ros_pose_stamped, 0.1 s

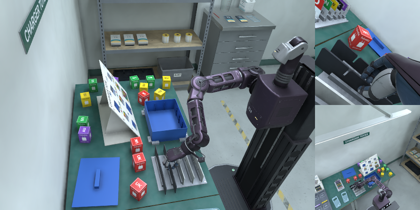R 550 125 57, 12 0 -99, 99 0 12, 11, tips 13 28 105, 20 52 105, 5 51 105, -8 34 55, -18 33 50. Base. Camera 796 756 998, -19 -74 -65, -98 20 6
pose: {position: {x: 0.5505, y: 0.1249, z: 0.0570}, orientation: {x: 0.705, y: 0.706, z: 0.043, w: 0.041}}
gripper: {position: 0.0114}
thumb: {thumb_x: 0.0128, thumb_y: 0.0277, thumb_z: 0.1048}
index: {index_x: 0.0203, index_y: 0.0518, index_z: 0.1051}
middle: {middle_x: 0.0052, middle_y: 0.0515, middle_z: 0.1052}
ring: {ring_x: -0.0084, ring_y: 0.0336, ring_z: 0.0553}
little: {little_x: -0.0183, little_y: 0.0326, little_z: 0.0500}
base: {forward: 0.0000, left: 0.0000, turn_left: 0.000}

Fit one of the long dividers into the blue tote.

pose: {position: {x: 0.5501, y: 0.1250, z: 0.0525}, orientation: {x: 0.705, y: 0.707, z: 0.043, w: 0.041}}
gripper: {position: 0.0035}
thumb: {thumb_x: 0.0128, thumb_y: 0.0327, thumb_z: 0.1048}
index: {index_x: 0.0203, index_y: 0.0478, index_z: 0.1051}
middle: {middle_x: 0.0052, middle_y: 0.0465, middle_z: 0.1052}
ring: {ring_x: -0.0085, ring_y: 0.0335, ring_z: 0.0554}
little: {little_x: -0.0178, little_y: 0.0325, little_z: 0.0492}
base: {forward: -0.0001, left: 0.0001, turn_left: 0.000}
